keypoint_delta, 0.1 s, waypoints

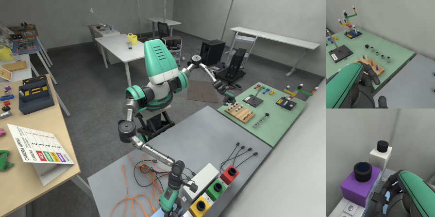R 70 781 129, 29 89 -35, -76 0 -65, 6, tips 18 32 107, 18 60 109, 6 45 62, -10 44 56, -22 42 50. L 585 757 873, 11 87 -47, -98 1 -22, 14, tips 17 -27 107, 17 -68 108, 6 -43 74, -10 -40 66, -21 -39 59. Base. Camera 1748, 2 68 74, 100 -2 0

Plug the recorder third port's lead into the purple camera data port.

R506500495497499494505499501t502523486i505478485m500500500r500500500l501499501 L500500499496501499505501501t499500499i500500500m500499499r500500500l500500500 B500500500
